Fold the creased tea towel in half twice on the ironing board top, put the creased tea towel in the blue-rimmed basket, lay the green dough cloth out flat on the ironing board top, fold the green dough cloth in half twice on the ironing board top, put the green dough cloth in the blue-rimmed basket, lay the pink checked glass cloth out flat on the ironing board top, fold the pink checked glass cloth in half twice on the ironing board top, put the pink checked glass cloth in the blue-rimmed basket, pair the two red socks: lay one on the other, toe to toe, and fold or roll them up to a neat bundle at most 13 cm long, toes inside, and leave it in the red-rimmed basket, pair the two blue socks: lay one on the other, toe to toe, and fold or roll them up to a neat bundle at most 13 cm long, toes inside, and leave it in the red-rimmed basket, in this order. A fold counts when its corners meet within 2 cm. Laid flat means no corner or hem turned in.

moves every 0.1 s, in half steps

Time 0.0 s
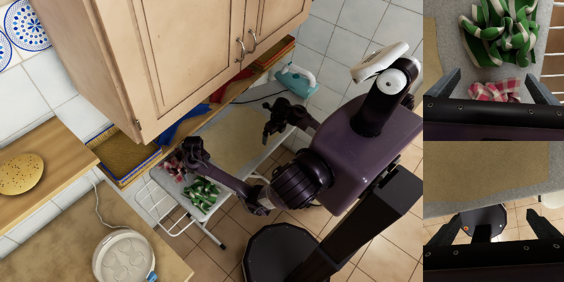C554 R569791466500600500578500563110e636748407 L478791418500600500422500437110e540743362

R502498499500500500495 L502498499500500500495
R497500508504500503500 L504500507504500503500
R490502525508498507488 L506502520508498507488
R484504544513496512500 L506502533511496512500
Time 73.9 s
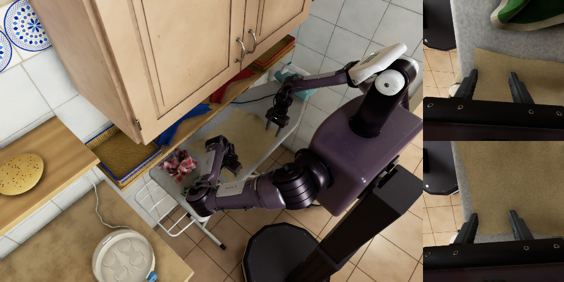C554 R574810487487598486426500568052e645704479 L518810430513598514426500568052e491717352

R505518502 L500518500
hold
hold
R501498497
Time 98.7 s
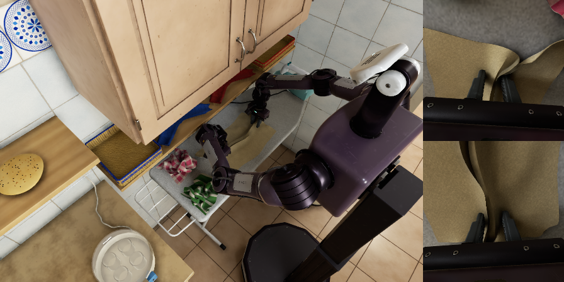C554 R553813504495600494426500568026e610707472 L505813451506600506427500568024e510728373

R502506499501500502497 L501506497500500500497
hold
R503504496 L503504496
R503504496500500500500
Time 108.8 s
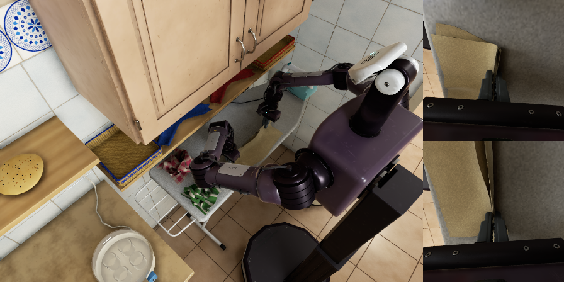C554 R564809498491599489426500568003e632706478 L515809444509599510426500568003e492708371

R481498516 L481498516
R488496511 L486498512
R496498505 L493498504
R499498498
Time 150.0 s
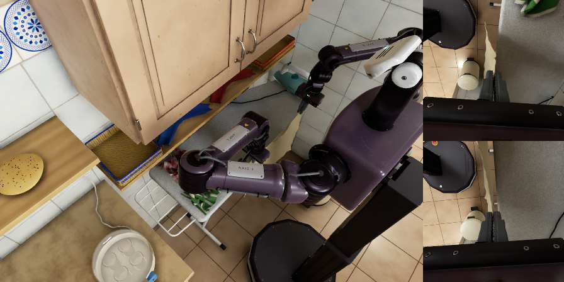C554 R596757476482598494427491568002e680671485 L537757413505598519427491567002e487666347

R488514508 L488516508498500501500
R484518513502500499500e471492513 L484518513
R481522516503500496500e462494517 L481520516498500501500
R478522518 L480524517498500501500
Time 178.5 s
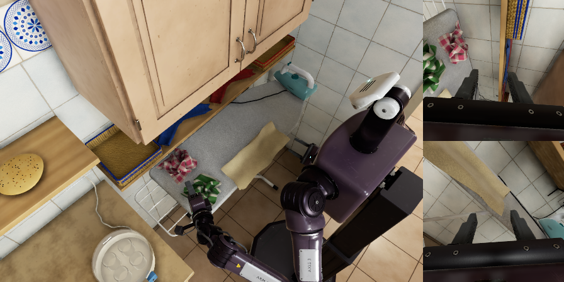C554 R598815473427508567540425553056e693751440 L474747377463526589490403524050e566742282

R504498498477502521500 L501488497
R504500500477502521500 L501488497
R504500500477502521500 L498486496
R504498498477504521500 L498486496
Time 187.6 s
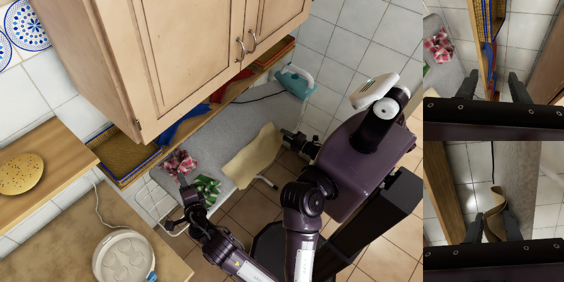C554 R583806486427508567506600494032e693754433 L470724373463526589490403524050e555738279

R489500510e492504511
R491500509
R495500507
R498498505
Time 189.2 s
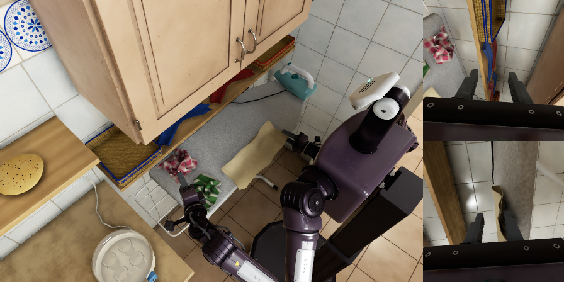C554 R586806483427508567506600494035e694753433 L470724373463526589490403524050e555738279

R513500491500500500508
R512504489
R512508489
R512510492
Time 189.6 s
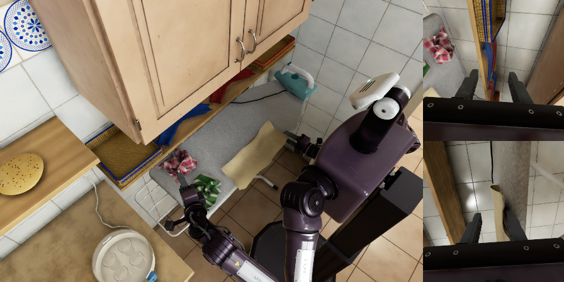C554 R588806482427508567506600494039e696752432 L470724373463526589490403524050e555738279

R512512492500500500504
R512516489
R514522488
R514524488
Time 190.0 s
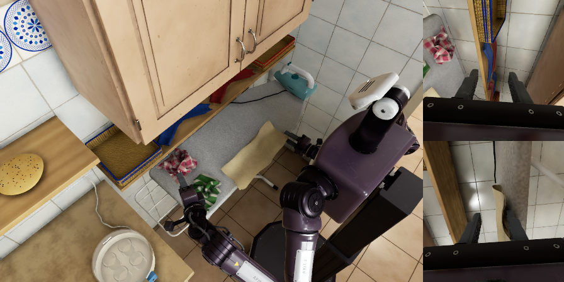C554 R588806481426504568503600497041e695752431 L469724373463526589490403524050e555738279

hold
hold
R511518490
R508512494
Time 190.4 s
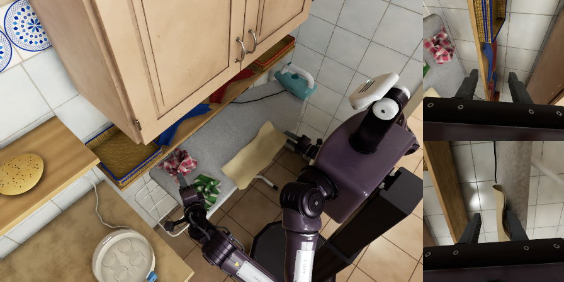C554 R588806481426504568503600497042e695753430 L469724373463526589490403524050e555738279

R506508495
R505502497
R504498498
R502494499
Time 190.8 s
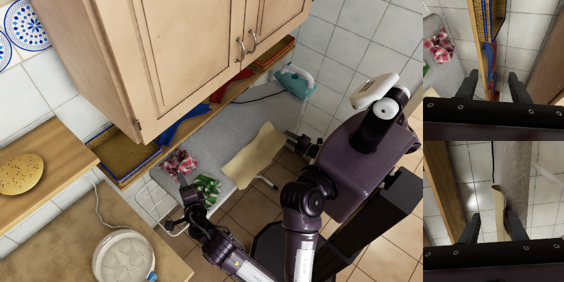C554 R588806481427508567506600495044e696752431 L470724373463526589490403524050e555738279

R501494502
hold
hold
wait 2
R502498499500500500484
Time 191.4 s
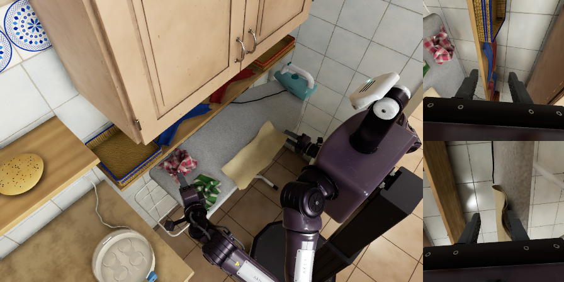C554 R588805482427508567506600494044e696751432 L470724373463526589490403524050e555738279

R500498500500500500470
hold
R501500502
R501500502500500500463
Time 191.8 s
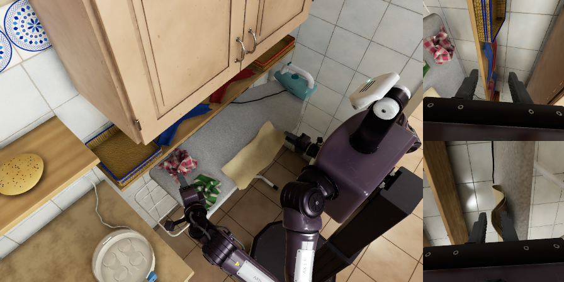C554 R588805482427508567506600494015e696751432 L470724373463526589490403524050e555738279

hold
hold
hold
hold
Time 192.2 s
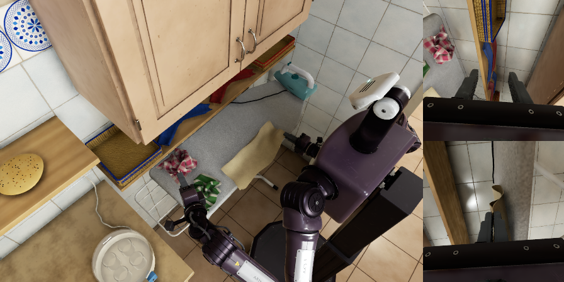C554 R588805482427508567506600494003e696751432 L470724373463526589490403524050e555738279

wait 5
R501500497502500499500
R500498496504500495500
R498496496507498492500
R498496496511498490500
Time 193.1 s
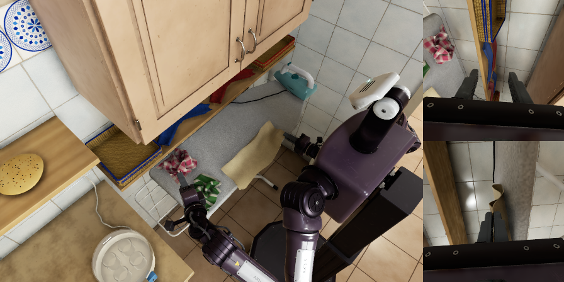C554 R587805481427509567510600497003e696751432 L470724373463526589490403524050e555738279

R497496495512498489500e496502509
R496496493514498488500
R494494492515498486500
R493492490515498486500
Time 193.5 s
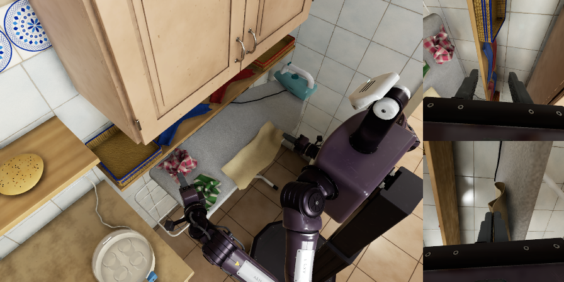C554 R586804480426509567519598508003e695751433 L470724373463526589490403524050e555738279

R495490491517498485500
R495490491517498485500
R494490492516500487500
R494490492516500487500
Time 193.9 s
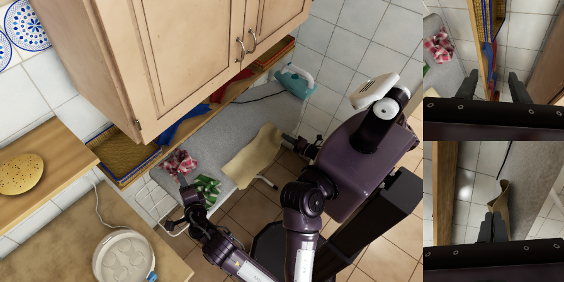C554 R584802478427508568530593521003e695752434 L470724373463526589490403524050e555738279

R493490490517498485500
R495488489517498485500
R495486489515498486500
R494486492515498486500
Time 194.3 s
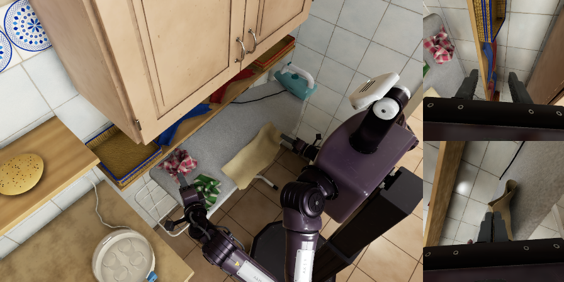C554 R582799476427509568540586532003e695752434 L470724373463526589490403524050e555738279

R494484492515498486500
R495482489515498486500
R495480489518498486500
R493480490518498486500e497498511
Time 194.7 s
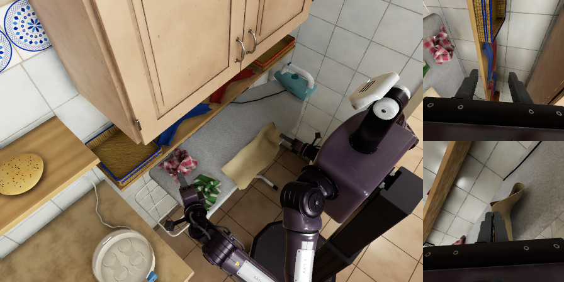C554 R580796474427508568548576543003e695752435 L470724373463526589490403524050e555738279

R492482488515498486500
R490480489515498486500
R492482488517498485500
R492480488517498485500
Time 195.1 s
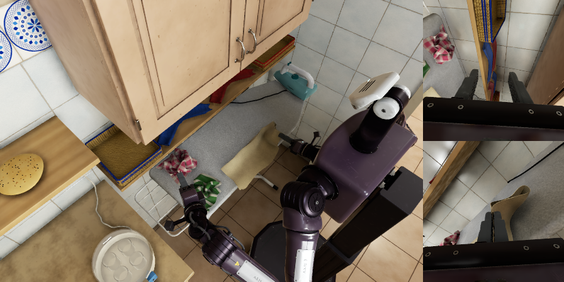C554 R578792471427509567556564553003e694752436 L469724373463526589490403524050e555738279

R491480487516498487500
R490480485516498487500
R488480486515498486500
R488480486515498486500
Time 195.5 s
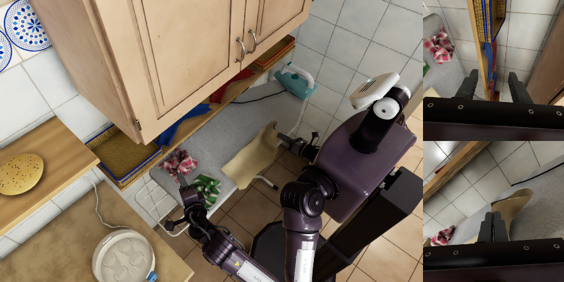C554 R575787468427509567561551561003e693753436 L470724373463526589490403524050e555738279

R487480484517498485500
R486482482517498485500
R486480482516498487500
R486480482516498487500
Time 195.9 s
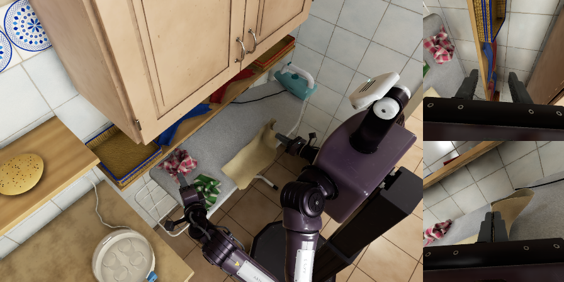C554 R572783464426508567565535567003e691755435 L469724373463526589490403524050e555738279

R486480482516498487500
R486480482512498489500
R486482482511500490500
R486480480511500490500
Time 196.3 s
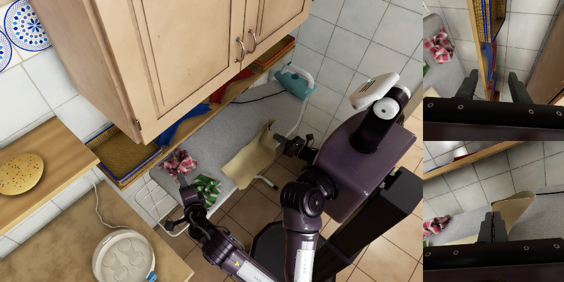C554 R568779460427508568567522571003e689757432 L469724373463526589490403524050e555738279

R486480480509498491500
R486482480508498494500
R483482480510500493500
R483480480509500491500
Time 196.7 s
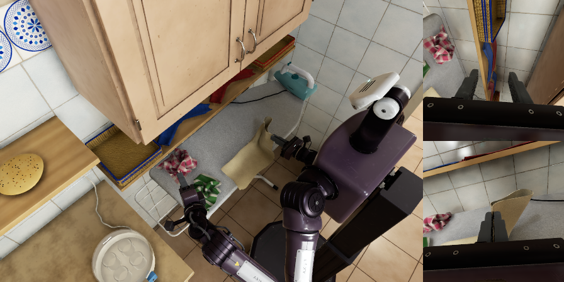C554 R564775456427508568568512572003e685760429 L469724373463526589490403524050e555738279

R485480479509498491500
R486482480508498494500e481512494
R487484484506498495500
R488488486506500495500
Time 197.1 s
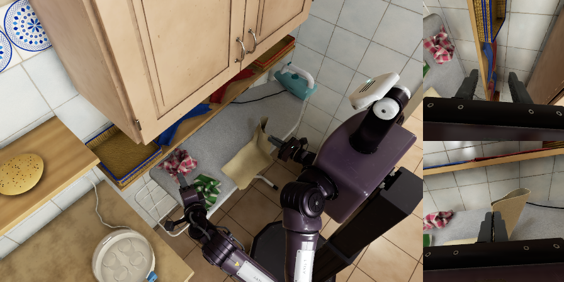C554 R560771452426509567568504574003e681763427 L469724373463526589490403524050e555738279

R492490488507500496500
R495492489
R499496494502500499500
R502498499
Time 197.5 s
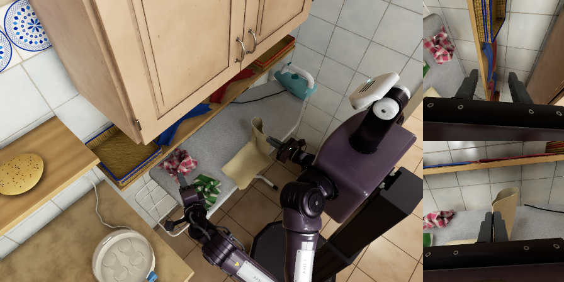C554 R558770449427508568568500573003e679764425 L469724373463526589490403524050e555738279

hold
hold
hold
hold
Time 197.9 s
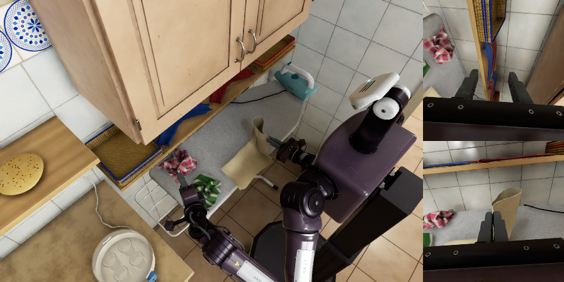C554 R558769450427508568568500573003e679764425 L469724373463526589490403524050e555738279

hold
R500500496501500497500
R496504493503498496500
R492508488506498495500
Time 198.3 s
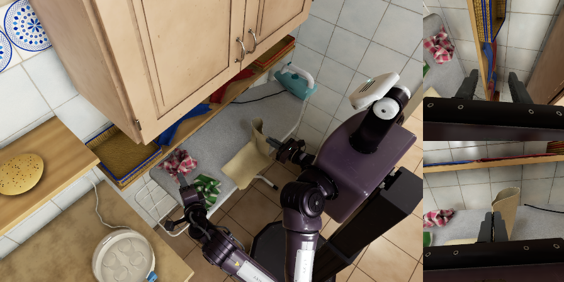C554 R557770449427509567567499574003e679765424 L469724373463526589490403524050e555738279

R490510485507500492500
R487512484507500492500
R486512480509498491500
R486514480508498489500
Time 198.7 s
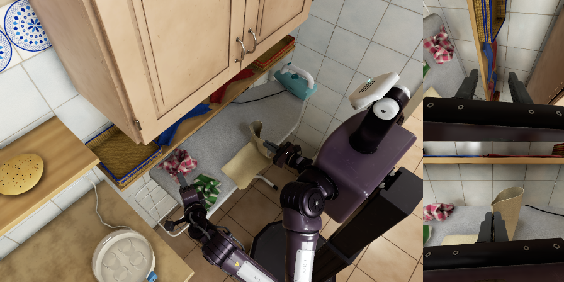C554 R554773445427509567567490574003e675767421 L469724373463526589490403524050e555738279

R486514482508498489500
R486514482509498491500
R486514482509498491500
R486514482508498489500
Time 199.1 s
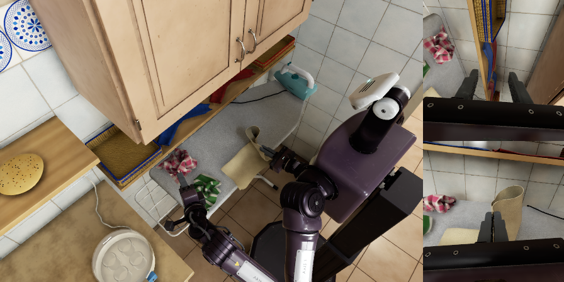C554 R550776441427510567565480574003e671768418 L469724373463526589490403524050e555738279

R486514482508498489500
R486514482509498491500
R487514484511498490500
R487514484512498487500
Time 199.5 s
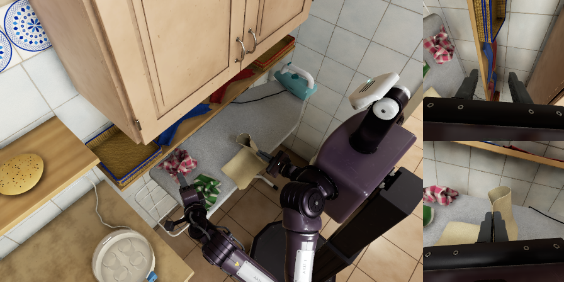C554 R546780437427512567561470573003e667770416 L469724373463526589490403524050e555738279

R487516484511498486500
R489516483511498486500
R489514483513498486500
R487514484513496486500
